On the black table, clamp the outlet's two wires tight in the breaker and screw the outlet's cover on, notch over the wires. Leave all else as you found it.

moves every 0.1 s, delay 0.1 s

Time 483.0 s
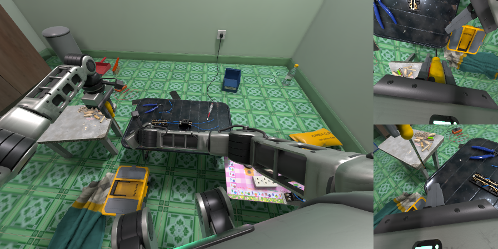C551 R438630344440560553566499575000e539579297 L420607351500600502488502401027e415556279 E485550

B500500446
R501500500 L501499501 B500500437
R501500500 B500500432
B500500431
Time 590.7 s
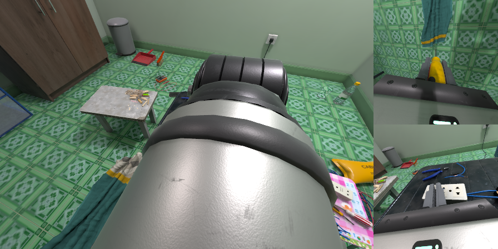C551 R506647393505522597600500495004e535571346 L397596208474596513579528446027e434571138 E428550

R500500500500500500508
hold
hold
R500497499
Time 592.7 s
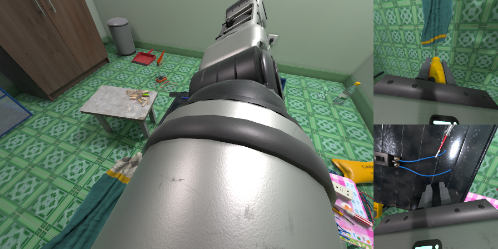C551 R580643358499598518599498515019e537529357 L397596208474596513579528446027e434571138 E428550

R534510483486499499500
R521506489491499499500
R509503495
hold
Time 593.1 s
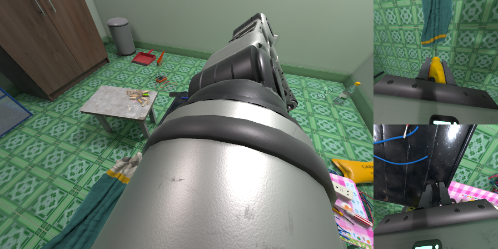C551 R594647352500600500598500517019e544539354 L397596208474596513579528446027e434571138 E428550

R499500500500500500500
R499500500
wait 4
R499507501500500500497
R499514501500500500496
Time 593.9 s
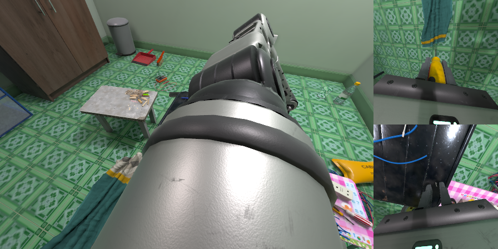C551 R594647352500600500598500517019e544539354 L397596208474596513579528446027e434571138 E428550

R500517500500501500500
R500515501
R499512501
R500508500
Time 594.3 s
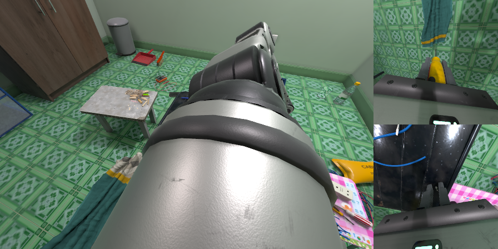C551 R593653352500600500599500517015e547543352 L397596208474596513579528446027e434571138 E428550

R500504500
hold
R500502500500500500485
hold
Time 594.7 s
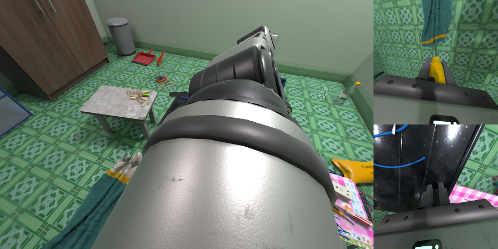C551 R593655352500600500599500517015e547545352 L397596208474596513579528446027e434571138 E428550

hold
hold
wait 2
R499490500
R497479501501500500500
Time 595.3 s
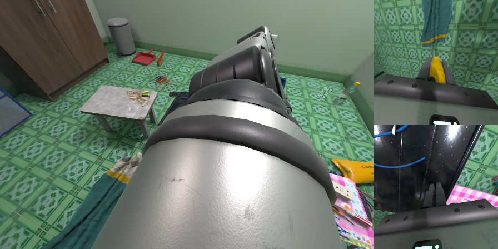C551 R593655352500600500599500517004e547545352 L397596208474596513579528446027e434571138 E428550

R486471508507501500500
R470470514513502501500
R456475521518502502500
R448481525522503502500
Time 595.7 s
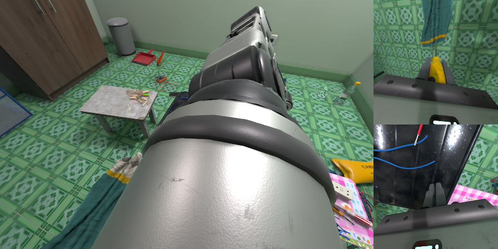C551 R586644355500599510599499515004e541534356 L397596208474596513579528446027e434571138 E428550

R445484526525503502500
R445486526526503502500
R445489527526504501500
R446492527527504501500
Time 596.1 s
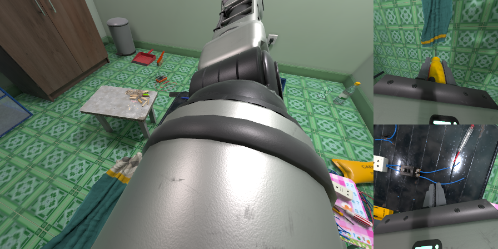C551 R562636367498589545600497510004e534523357 L397596208474596513579528446027e434571138 E428550

R448495526529503501500
R450499524529503501500
R451502522529504502500
R453503522529504502500
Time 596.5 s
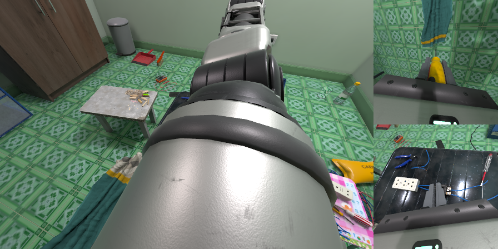C551 R538634378500562578600497503004e537531357 L397596208474596513579528446027e434571138 E428550

R455506520527503501500
R458509517523503501500
R469513512514501501500
R482515506
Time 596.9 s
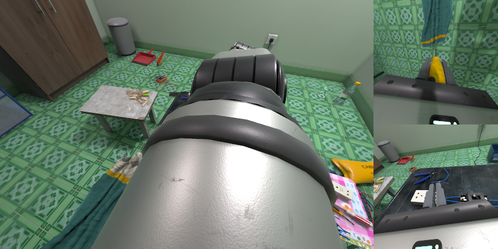C551 R518637387505527596600499495004e540556351 L397596208474596513579528446027e434571138 E428550

R493510502501499500500
R498503501
hold
hold
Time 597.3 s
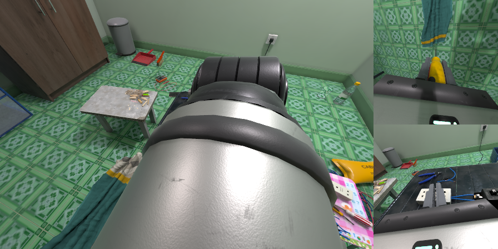C551 R514641388505522597600500495004e539563349 L397596208474596513579528446027e434571138 E428550

hold
R501504504
R502508508
R502509506499500501500
R501508503
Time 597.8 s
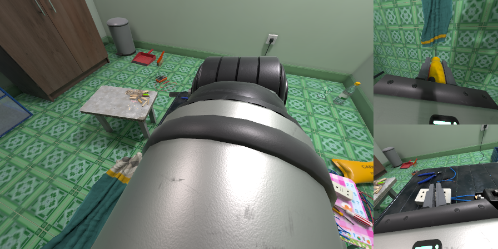C551 R514642390504522597600500496004e539564348 L397596208474596513579528446027e434571138 E428550

hold
R500501501
hold
hold
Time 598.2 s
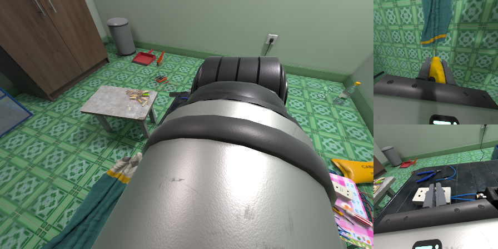C551 R514645391504523597600500496004e539565348 L397596208474596513579528446027e434571138 E428550

hold
R499501500501500500500
hold
R499502500
R500503500
